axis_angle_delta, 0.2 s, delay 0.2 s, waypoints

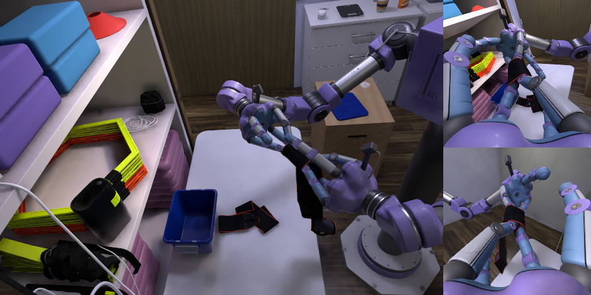R 685 -133 550, 0 99 -14, 76 -9 -64, 0, tips 0 -11 182, 116 0 177, 0 7 182, -115 0 177. L 681 -57 550, 0 -99 -16, -91 -7 41, 0, tips 0 10 182, 116 0 177, 1 -9 183, -116 0 177. Camera 1078 303 1140, -30 -66 -69, -83 54 -15

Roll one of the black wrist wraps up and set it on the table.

right position: 0.0 0.1 0.1; rotation: 0.61 0.79 0.00 0.5; thumb: 0.0 1.5 -0.8; index: 0.0 0.0 0.0; middle: 0.0 -1.8 -0.9; ring: -0.1 0.0 -0.1
left position: -0.1 0.0 0.0; thumb: 0.0 -1.4 -0.7; index: 0.0 0.0 0.0; middle: 0.0 1.8 -0.9; ring: 0.0 0.0 0.0
